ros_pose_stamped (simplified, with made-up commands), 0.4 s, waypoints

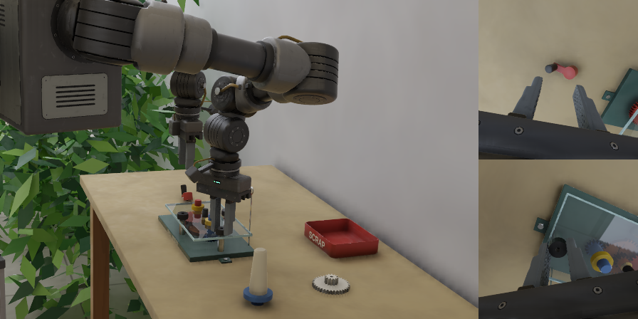R 406 -100 66, 0 0 -100, -35 94 0, 23. L 535 272 100, 0 -1 -100, -18 -98 1, 44. Base. Camera -437 -1348 627, 56 79 -26, 82 -56 5
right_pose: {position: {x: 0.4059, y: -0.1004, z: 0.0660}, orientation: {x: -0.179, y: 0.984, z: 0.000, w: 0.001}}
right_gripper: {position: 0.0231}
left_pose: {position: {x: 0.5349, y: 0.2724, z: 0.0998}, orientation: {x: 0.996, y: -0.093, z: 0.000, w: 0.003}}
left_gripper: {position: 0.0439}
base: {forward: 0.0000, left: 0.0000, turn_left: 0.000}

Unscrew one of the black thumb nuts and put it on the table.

right_pose: {position: {x: 0.4061, y: -0.1003, z: 0.0659}, orientation: {x: -0.438, y: 0.899, z: 0.000, w: 0.001}}
right_gripper: {position: 0.0000}
left_pose: {position: {x: 0.5349, y: 0.2724, z: 0.0995}, orientation: {x: 0.996, y: -0.093, z: 0.000, w: 0.003}}
base: {forward: -0.0001, left: 0.0000, turn_left: 0.000}
